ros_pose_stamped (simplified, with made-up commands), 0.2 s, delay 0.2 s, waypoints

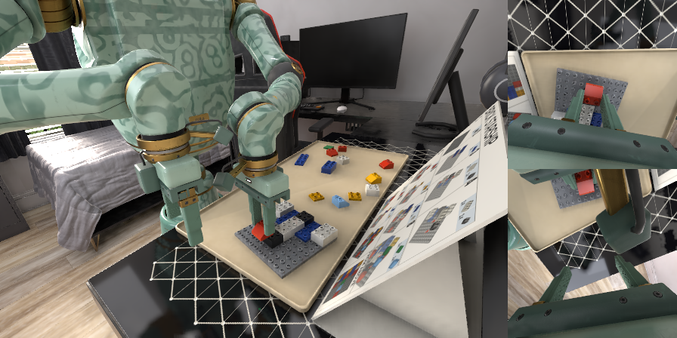R 401 -200 136, -1 0 -100, 99 -10 -1, 80. L 433 -56 68, 0 1 -100, -99 12 0, 30. Base. Camera 730 -321 372, -69 59 -42, 67 74 -7
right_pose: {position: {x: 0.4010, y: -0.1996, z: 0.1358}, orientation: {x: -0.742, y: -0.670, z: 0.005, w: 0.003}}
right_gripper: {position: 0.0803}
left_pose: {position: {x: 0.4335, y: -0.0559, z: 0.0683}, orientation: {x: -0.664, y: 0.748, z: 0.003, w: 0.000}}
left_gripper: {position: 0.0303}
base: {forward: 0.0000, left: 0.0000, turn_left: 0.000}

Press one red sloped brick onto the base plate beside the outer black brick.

right_pose: {position: {x: 0.4010, y: -0.1982, z: 0.1355}, orientation: {x: -0.745, y: -0.667, z: 0.002, w: 0.000}}
left_pose: {position: {x: 0.4353, y: -0.0657, z: 0.0623}, orientation: {x: -0.664, y: 0.747, z: 0.000, w: 0.000}}
left_gripper: {position: 0.0204}
base: {forward: 0.0002, left: 0.0001, turn_left: 0.000}
